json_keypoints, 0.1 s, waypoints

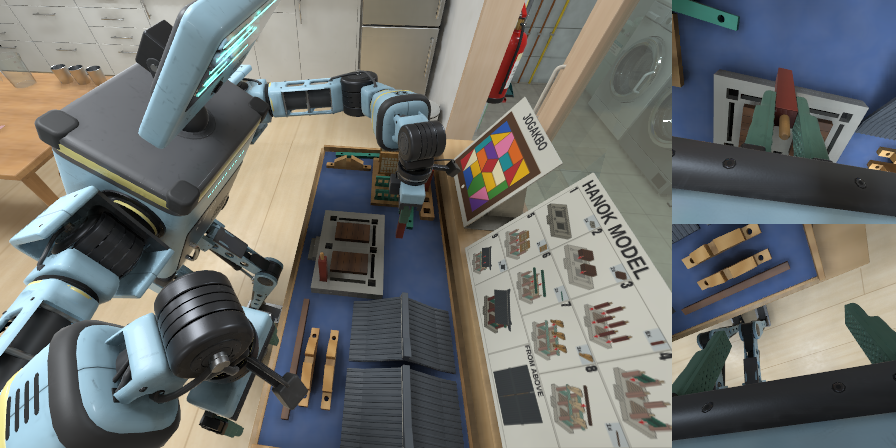R 402 -363 1030, 0 0 -100, -1 -100 0, 110. L 570 82 955, 0 0 -100, 15 -99 0, 17. Base. Camera 549 -438 1506, -18 62 -76, 96 27 -1
{"right": {"points": [402.0, -363.0, 1150.0, 402.9, -297.5, 1030.2, 401.7, -427.5, 1029.7]}, "left": {"points": [570.0, 81.9, 1074.7, 572.8, 63.7, 954.6, 567.2, 100.5, 954.7]}, "base": [0.0, 0.0, 0.000]}

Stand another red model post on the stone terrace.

{"right": {"points": [402.5, -365.0, 1150.4, 403.3, -297.9, 1031.5, 401.1, -427.9, 1029.2]}, "left": {"points": [553.7, 29.7, 1077.7, 555.6, 19.7, 957.7, 552.6, 39.7, 957.7]}, "base": [0.3, -0.2, 0.000]}
